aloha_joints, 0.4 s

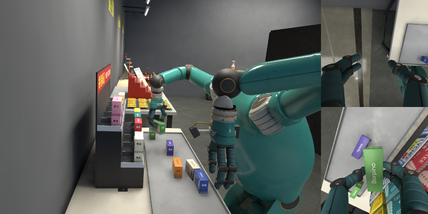R joints 90 98 -67 125 100 -86 16, 383 -339 898, -8 -5 -100, 83 55 -10, 32, tips 0 -24 145, 12 25 147, -12 24 147. L joints 72 136 -51 128 -59 76 -71, 303 437 992, 0 0 -100, 1 -100 0, 62, tips 0 40 145, 12 -39 146, -12 -39 146. Torso joints 412. Base. Camera 524 1018 1293, -11 -97 -21, -99 10 6
[1.249, 2.365, -0.884, 2.229, -1.031, 1.327, -1.245, 0.49, 0.000, 0.040, 0.145, 0.012, -0.039, 0.146, -0.012, -0.039, 0.146, 1.568, 1.705, -1.167, 2.183, 1.738, -1.504, 0.277, 0.25, 0.000, -0.024, 0.145, 0.012, 0.025, 0.147, -0.012, 0.024, 0.147, 0.412, 0.000, 0.000, 0.000]

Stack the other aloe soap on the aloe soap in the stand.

[1.253, 2.369, -0.883, 2.228, -1.027, 1.329, -1.248, 0.49, 0.000, 0.040, 0.146, 0.012, -0.038, 0.146, -0.012, -0.038, 0.146, 1.741, 1.681, -1.075, 2.178, 1.837, -1.692, -0.315, 0.14, 0.000, -0.014, 0.142, 0.012, 0.018, 0.145, -0.012, 0.017, 0.144, 0.411, 0.000, 0.000, 0.000]
